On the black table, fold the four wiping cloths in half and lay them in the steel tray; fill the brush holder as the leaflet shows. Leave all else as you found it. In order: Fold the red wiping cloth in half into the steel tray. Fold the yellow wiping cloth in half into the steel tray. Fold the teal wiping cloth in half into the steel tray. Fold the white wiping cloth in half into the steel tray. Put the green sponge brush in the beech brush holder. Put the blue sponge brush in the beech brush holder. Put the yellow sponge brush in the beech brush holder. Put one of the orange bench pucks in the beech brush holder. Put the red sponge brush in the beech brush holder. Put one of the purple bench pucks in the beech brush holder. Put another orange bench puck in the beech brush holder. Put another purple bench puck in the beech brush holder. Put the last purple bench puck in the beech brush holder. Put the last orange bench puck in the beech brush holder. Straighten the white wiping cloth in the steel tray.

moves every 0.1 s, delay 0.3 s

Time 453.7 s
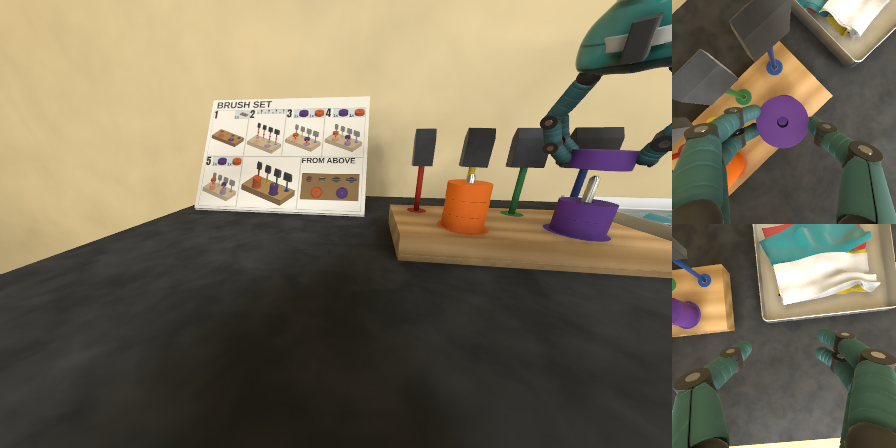C520 R636497295508591541598501480072t500455645i512544646m488544647e621431198 L579505326534591525559500419048t500532645i512467647m488467647e490452285 E500520

hold
hold
L500501501
L499502502
L499504501
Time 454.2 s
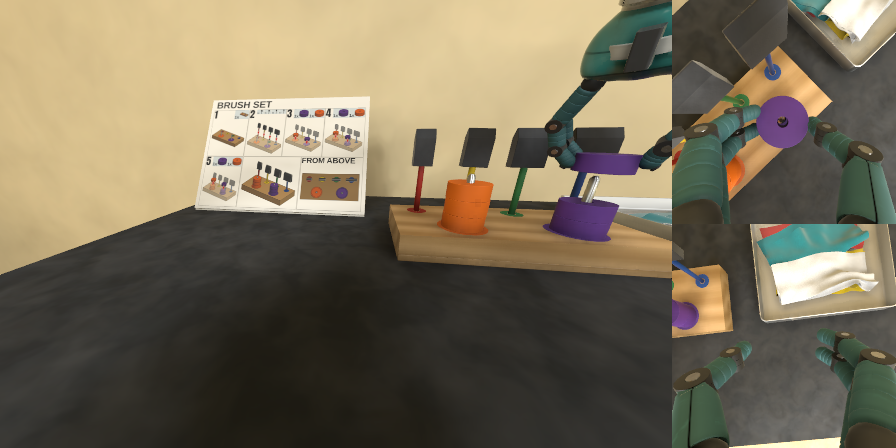C520 R636497295508591541598501479072t500455645i512544646m488544647e621431198 L580505326534591525559500419048t500532645i512467647m488467647e491452285 E500520

L500505501
L500505500
L500505500
L500505500
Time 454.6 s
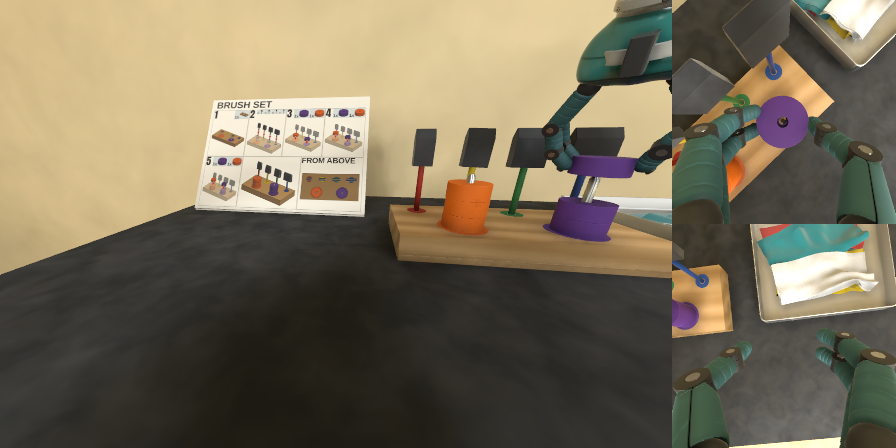C520 R636497295508591541598501479072t500455645i512544646m488544647e621431198 L580506327534591525559500419048t500532645i512467647m488467647e491453285 E500520

L501505499
L500506499
L500506500
L500505500
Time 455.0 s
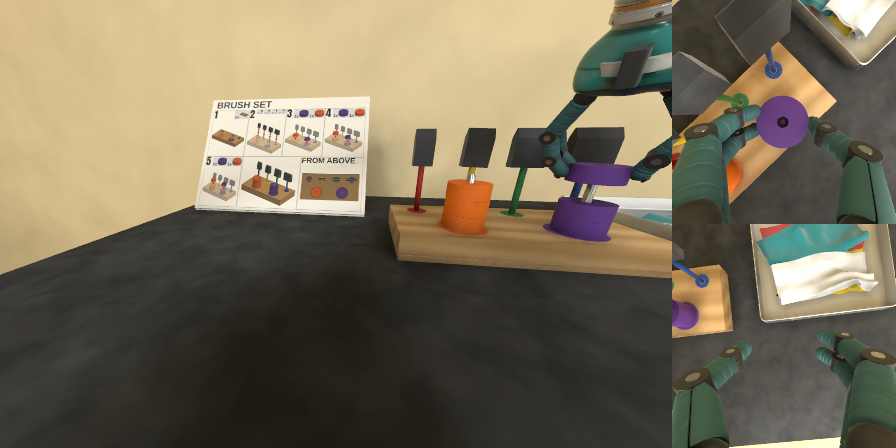C520 R636497295508591541598501479072t500455645i512544646m488544647e621431198 L580509327534591525559500419048t500532645i512467647m488467647e491454285 E500520

L500505500
L500506500
L500506500
L500504500
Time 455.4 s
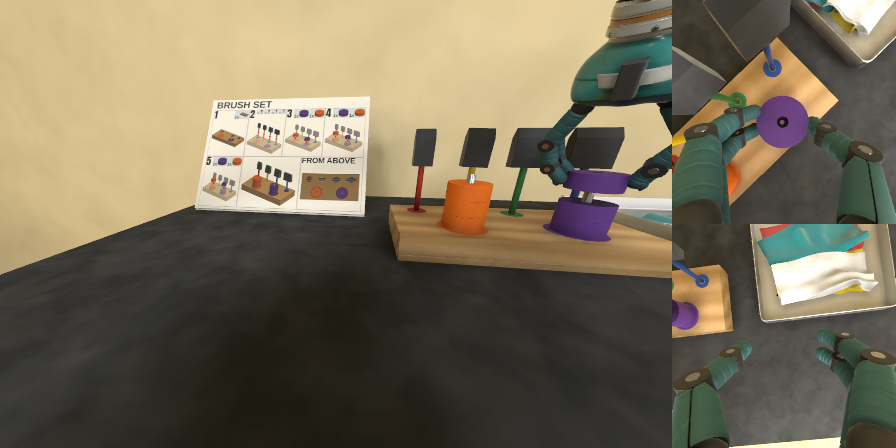C520 R636497295508591541598501479072t500455645i512544646m488544647e621431198 L580511327534591525559500419048t500532645i512467647m488467647e491455285 E500520

L500503500
L500503500
L500503500
hold
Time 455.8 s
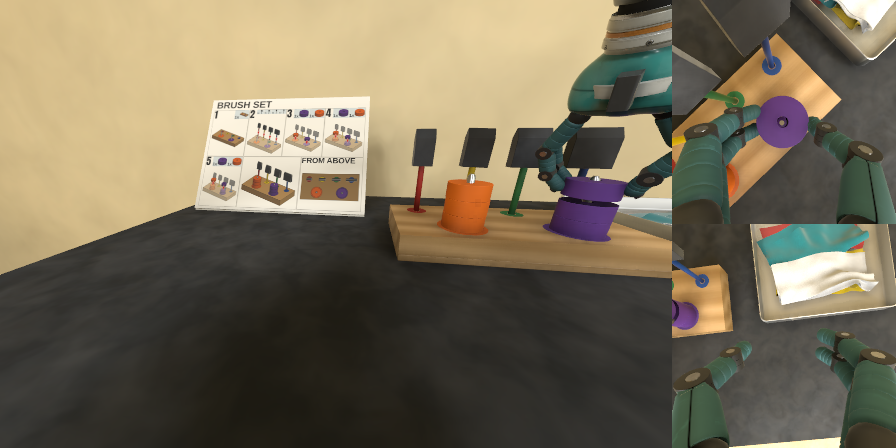C520 R636497295508591541598501479072t500455645i512544646m488544647e621431198 L580513327534591525559500419048t500532645i512467647m488467647e491456286 E500520

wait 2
L500501500
L500502500t500488497i500511498m500511498
L500502500t500496499i500504499m500504499
Lt500501500i500499500m500499500
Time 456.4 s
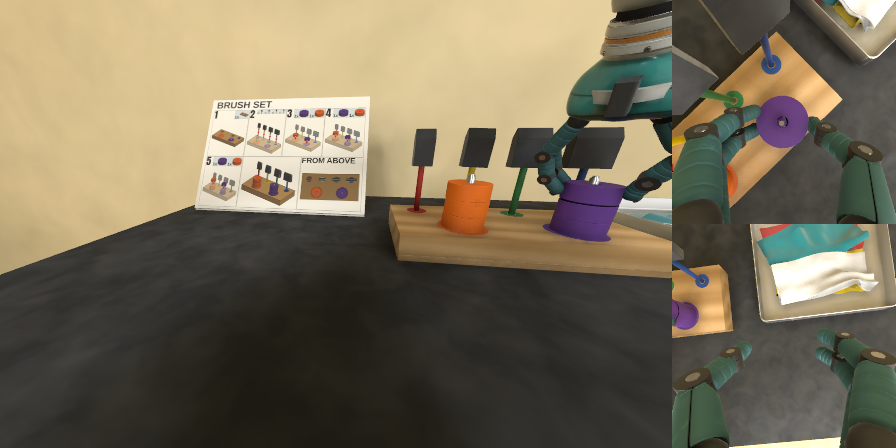C520 R636497295508591541598501479072t500455645i512544646m488544647e621431198 L580515327534591525559500419048t500532645i512467647m488467647e491457286 E500520

Lt500502500i500498500m500498500
Lt500503500i500497500m500497500
Lt500504500i500496500m500496500
Lt500511500i500490500m500489500
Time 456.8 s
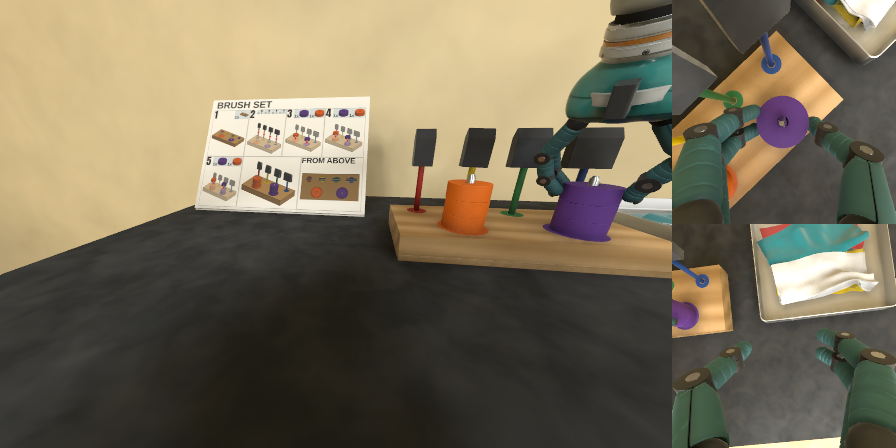C520 R636497295508591541598501479072t500455645i512544646m488544647e621431198 L580515327534591525559500419051t500534645i512466647m488466647e491457286 E500520

Lm500492500
Li500494500m500494500
hold
Lt500501500
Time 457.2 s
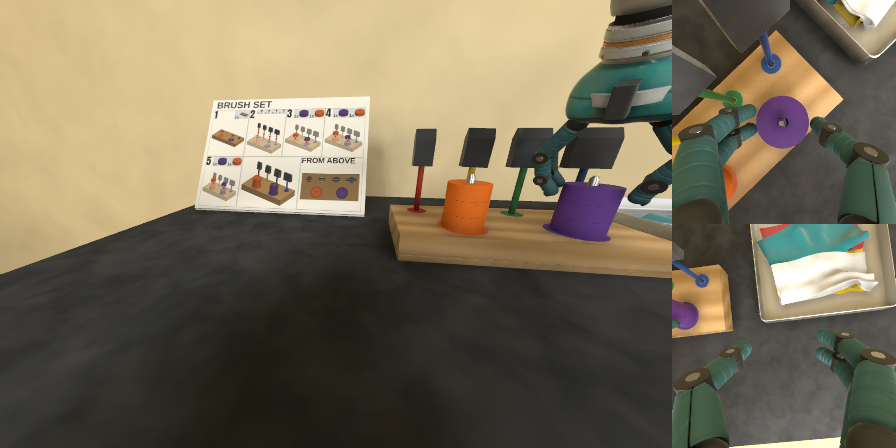C520 R636497295508591541598501479072t500455645i512544646m488544647e621431198 L580515327534591525559500419064t500541645i512460647m488459647e491457286 E500520

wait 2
L499492499
L496483498
L489475493
L482473488t500504500i500496500m500496500
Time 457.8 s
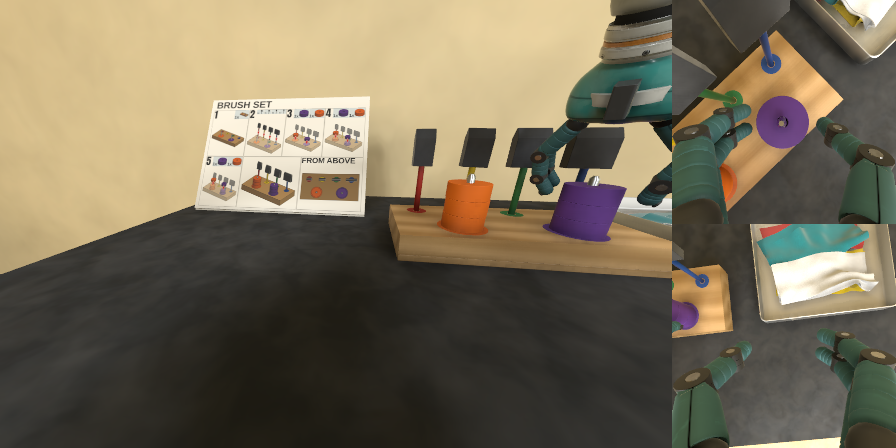C520 R636497295508591541598501479072t500455645i512544646m488544647e621431198 L580514326534591525559500419072t500545645i512456647m488456647e491456286 E500520

L474476486499499500500t500510500i500490500m500490500e469468513
L468481485499498500500
L464485488499497500500
L461488491500496500500
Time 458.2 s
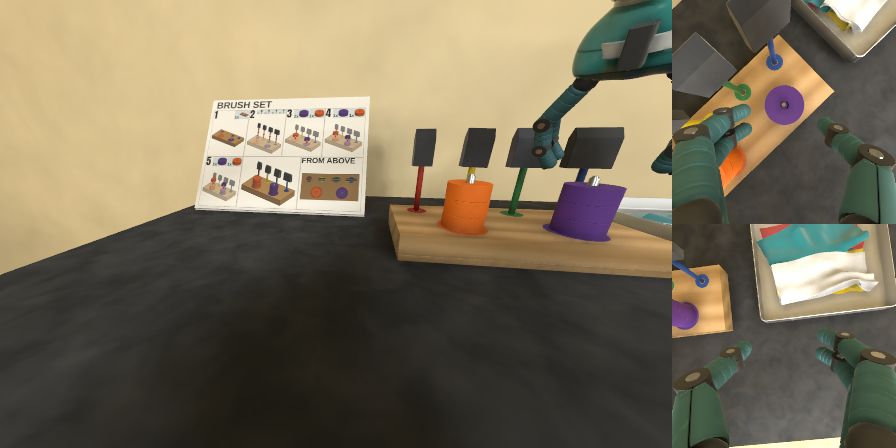C520 R636497295508591541598501479072t500455645i512544646m488544647e621431198 L574504323534590526559500419076t500547645i512454647m488454647e484449289 E500520

L458492493499495501500
L457492494499495501500
L458492494499495500500
L458492494500495500500
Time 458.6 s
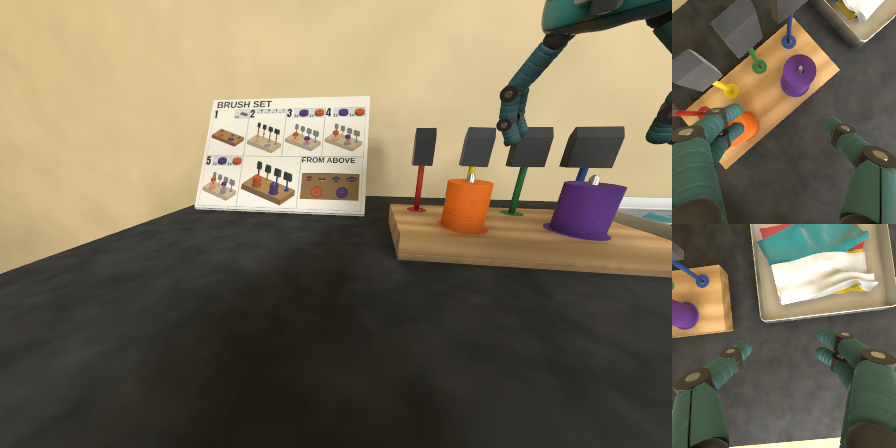C520 R636497295508591541598501479072t500455645i512544646m488544647e621431198 L555497317533590528564500423091t500555645i512447647m488447647e464434295 E500520

L457493495500495501500
L457494496499495501500
L458496497499494500500e463489496
L457497498499494500500e462490494
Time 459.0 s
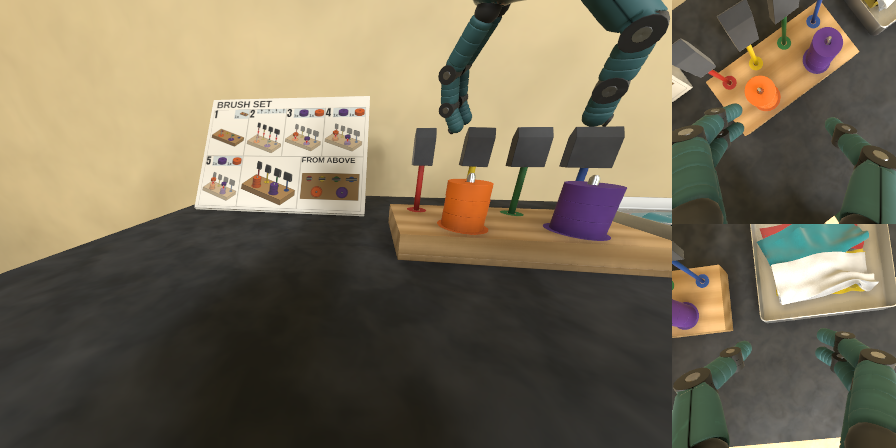C520 R636497295508591541598501479072t500455645i512544646m488544647e621431198 L539494315531590530569500428092t500555645i512446647m488446647e450429296 E500520

L457498499500494500500e462493493
L456500500500494501500e462498493
L457498500499494501500e462497490
L457498499499493500500
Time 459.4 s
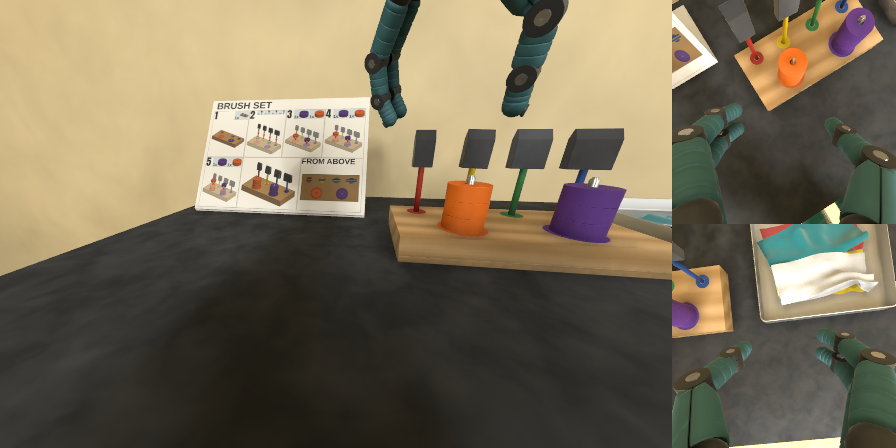C520 R636497295508591541598501479072t500455645i512544646m488544647e621432198 L517493313528590532576500435092t500555645i512446647m488446647e429425293 E500520

L457498499500493500500
L458499500500494501500
L466499500499495501500
L476499500499496500500
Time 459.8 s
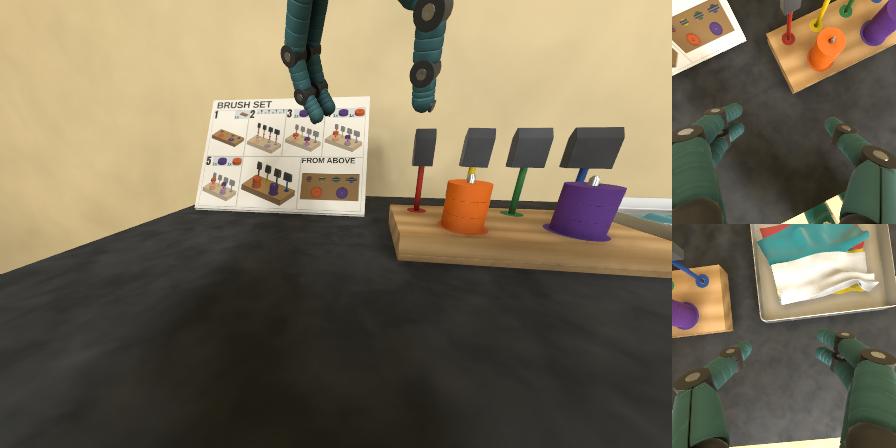C520 R636497295508591541598501479072t500455645i512544646m488544647e621431198 L500492313525590535581500442092t500555645i512446647m488446647e416424290 E500520

L488500500
L496500500
hold
hold
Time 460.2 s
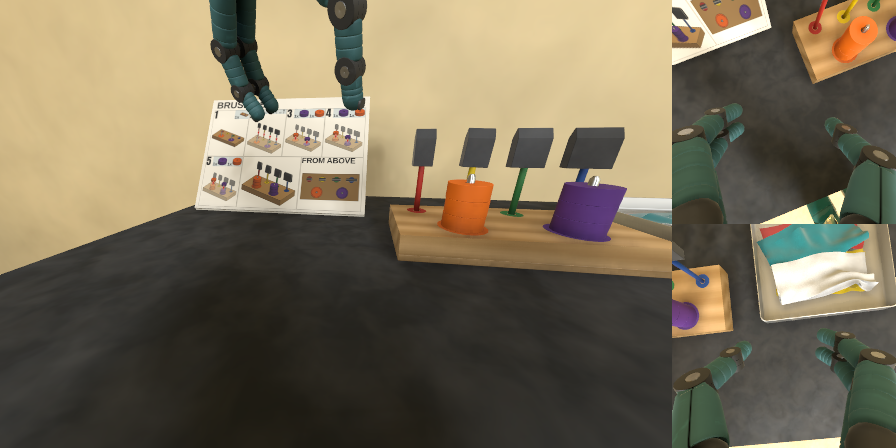C520 R636497295508591541598501479072t500455645i512544646m488544647e621431198 L487492313523591536585499448092t500555645i512446647m488446647e402425284 E500520

R505500502500503500500t500504500i500496500m500496500
R511501504500508500500t500512500i500488500m500488500
R517502507499513500500t500512500i500488500
R522503509499516500500t500512500i500488500m500488500
R524503510500518501500t500508500
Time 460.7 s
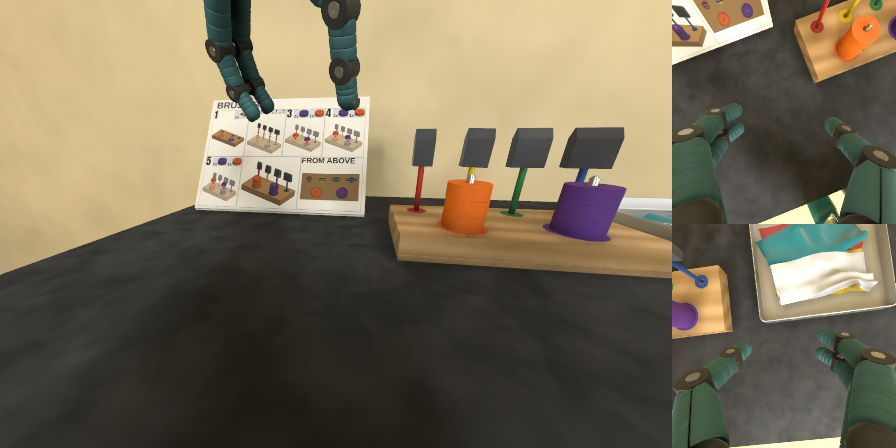C520 R637497295509591541597501477071t500455645i512543646m488543647e621431198 L486492313522591536585500448092t500555645i512446647m488446647e401425284 E500520

R524502510500518501500t500505499i500497500m500496499
R524502509499518500500t500503500i500498500m500497500
R524502510499518500500t500504500i500495500m500495500
R524503510500517500500
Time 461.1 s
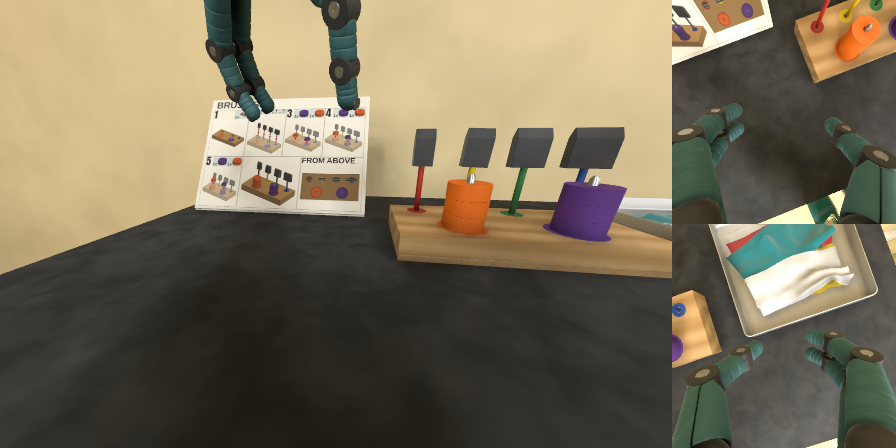C520 R646498299517591537590501456045t500469646i512530646m488530647e623430205 L487492313522591536585500448092t500555645i512446647m488446647e402425284 E500520

R525503510500517500500i500499500m500498500
R525503509499518501500t500509498i500494499m500494499
R524503510500518501500t500502500i500498500m500498500
R525504511500517500500t500499500i500499500m500499500
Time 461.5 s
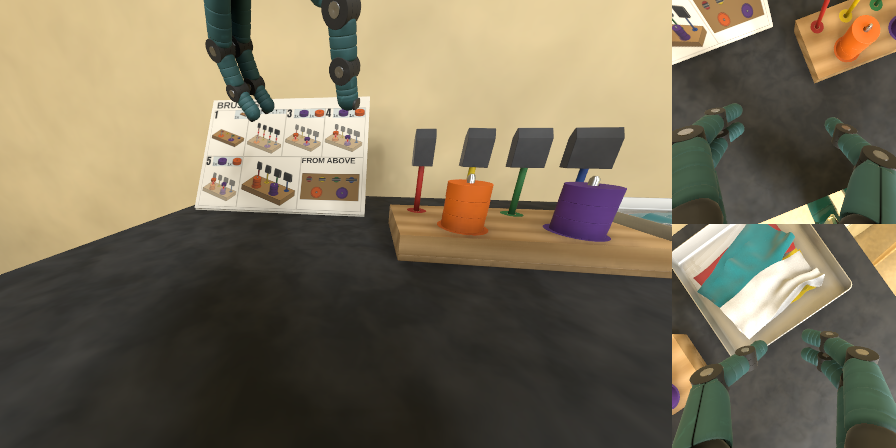C520 R657499303526592531575501434036t500473645i512526646m488526647e626432213 L487492313522591536585500448092t500555645i512446647m488446647e402425284 E500520

R525506511499517500500t500496501m500502501
R525510512499518500500m500502500
R525514513500518500500
R526517514500518500500
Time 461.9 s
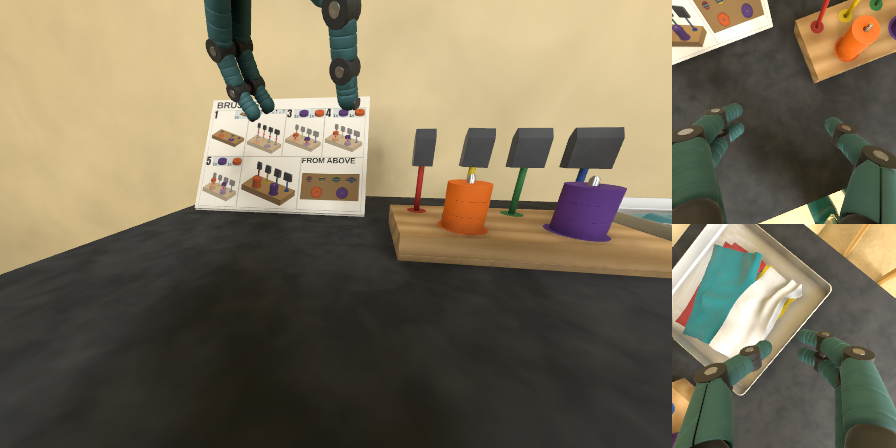C520 R670501308533592521552501414030t500476645i512524646m488523646e630439226 L487492313522591536585500448092t500555645i512446647m488446647e402425284 E500520

R527518514499517500500
R527519515499517500500
R525518514500517500500
R520515511500514500500
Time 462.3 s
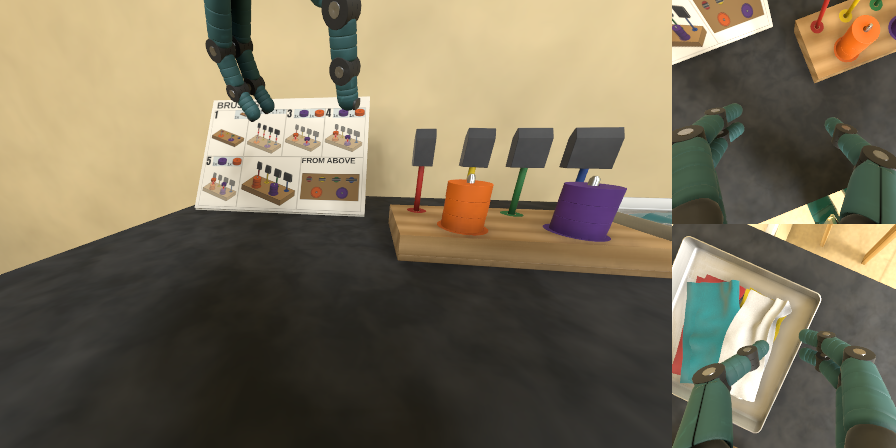C520 R680506312536593512529501404033t500475645i512524646m488525646e632447236 L487492313522591536585500448092t500555645i512446647m488446647e402425284 E500520

R515510508500510499500
R508505505500505499500
hold
hold
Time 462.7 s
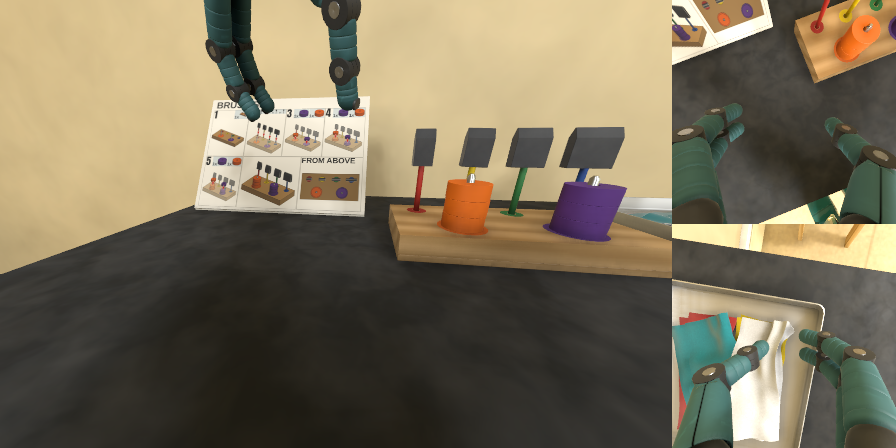C520 R691515318536593501504500400033t500475645i512524646m488525646e630462255 L487492313522591536585500448092t500555645i512446647m488446647e401425284 E500520

hold
R500502499t500505500i500496500m500495500
R500504499
R500505499t500505500i500496500
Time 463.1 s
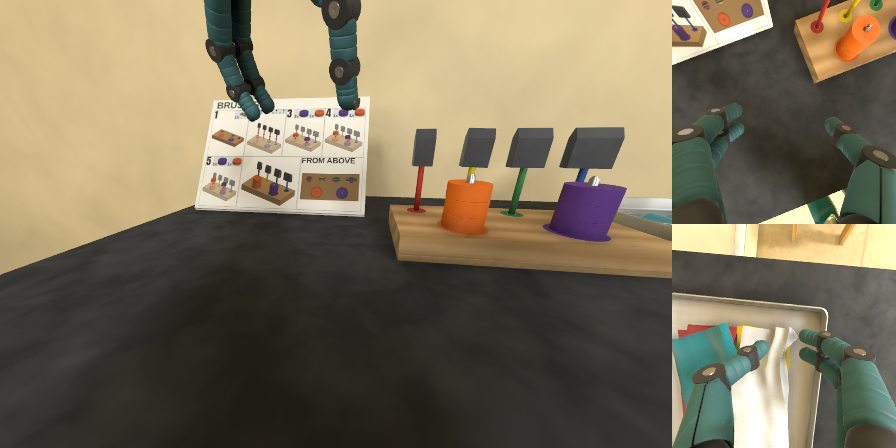C520 R692515319537593500501500400033t500475645i512524646m488525646e630463256 L487492313522591536585500448092t500555645i512446647m488446647e402425284 E500520

R500505499t500503500i500496500m500496500e501498499
R500505499t500504499i500498500e501498500
R500505499t500501500i500499500m500499500e501500500
R500506499t500504499i500498499m500498499e501501499
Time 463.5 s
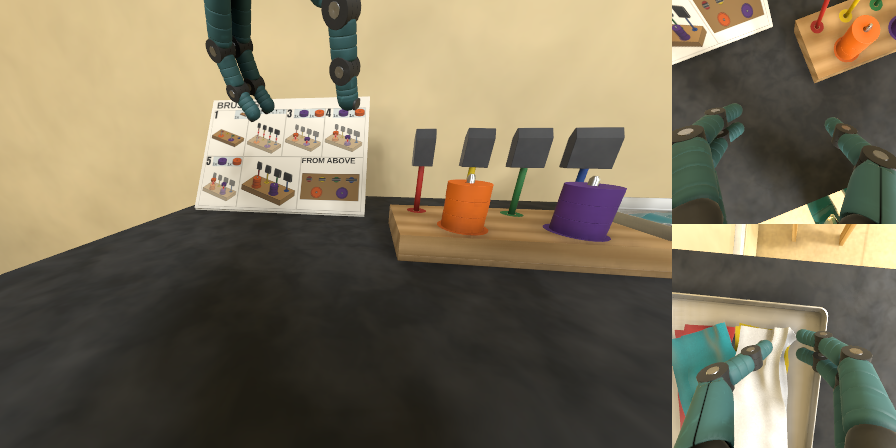C520 R692517318537593500501500400025t500479645i512521646m488521646e630463255 L487492313522591536585500448092t500555645i512446647m488446647e402425284 E500520

R500506499t500499500i500499500m500499500 Le501496498
R500506499
R500505499500501500500t500498501m500500501
R500506499
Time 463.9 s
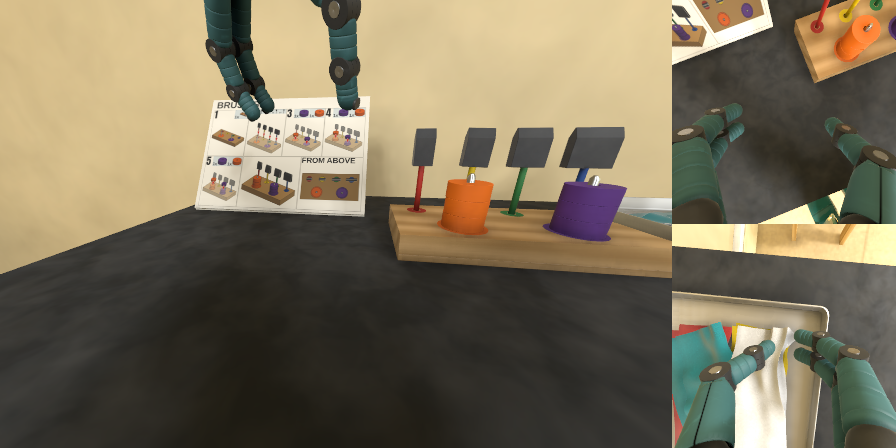C520 R692519318537593500501500400020t500482645i512519646m488518646e631462255 L487492313522591536585500448092t500555645i512446647m488446647e402425284 E500520

R500506499
R500505499
R501505499
R501505499
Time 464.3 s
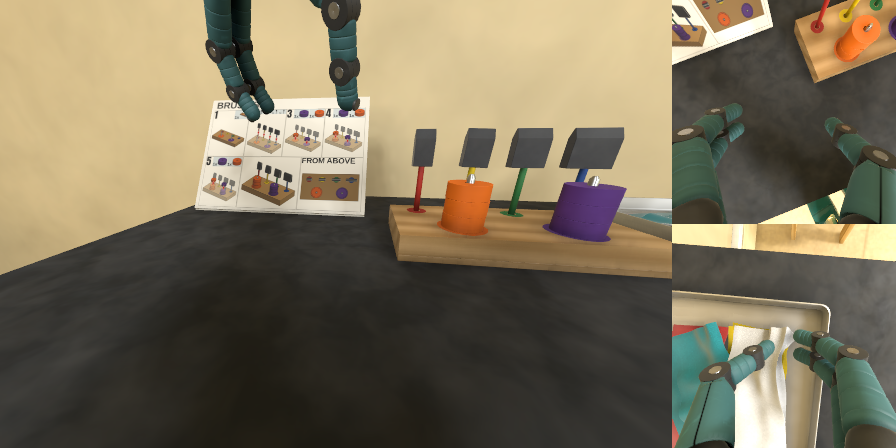C520 R692522318537593500500500400020t500481646i512518646m488518647e631463255 L487492313522591536585500448092t500555645i512446647m488446647e402425284 E500520

R500506499
R499506499
R500506499
R500505500
